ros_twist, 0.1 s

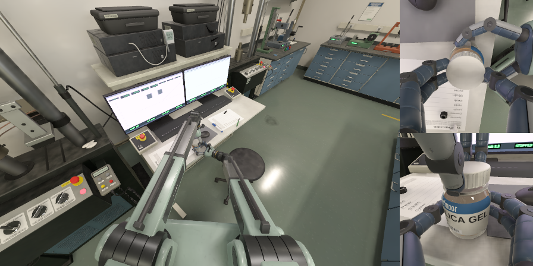R 674 65 40, 49 86 -15, 87 -50 0, 57, tips 0 -37 145, 12 38 147, -12 38 147. L 678 69 94, 0 0 -100, -72 -69 0, 47, tips 0 32 145, 12 -31 146, -12 -32 147. Camera 41 4 857, 69 4 -72, 6 -100 0

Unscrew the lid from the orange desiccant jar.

right_twist: {linear: {x: 0.000, y: 0.000, z: 0.000}, angular: {x: 0.00, y: 0.00, z: 0.00}}
right_gripper: {position: 0.042}
right_thumb: {thumb_x: 0.000, thumb_y: 0.000, thumb_z: 0.000}
right_index: {index_x: 0.000, index_y: 0.000, index_z: 0.000}
right_middle: {middle_x: 0.000, middle_y: 0.000, middle_z: 0.000}
left_twist: {linear: {x: 0.000, y: 0.000, z: 0.000}, angular: {x: 0.00, y: 0.00, z: 2.00}}
left_gripper: {position: 0.032}
left_thumb: {thumb_x: 0.000, thumb_y: 0.000, thumb_z: 0.000}
left_index: {index_x: 0.000, index_y: 0.000, index_z: 0.000}
left_middle: {middle_x: 0.000, middle_y: 0.000, middle_z: 0.000}
